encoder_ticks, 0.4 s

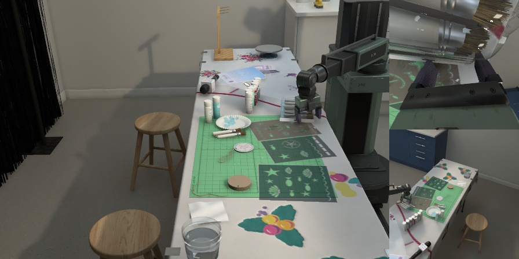R joints 43 101 101 2 -98 -57, 480 -384 765, -7 12 -99, -24 96 13, 80. Torso joints 475. Base. Camera 2231 -740 1551, -90 -8 -43, -6 100 -5
2532,101,101,2076,937,1403,80,475,0,0,2048

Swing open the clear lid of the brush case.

2538,108,108,2096,887,1388,77,474,0,0,2048
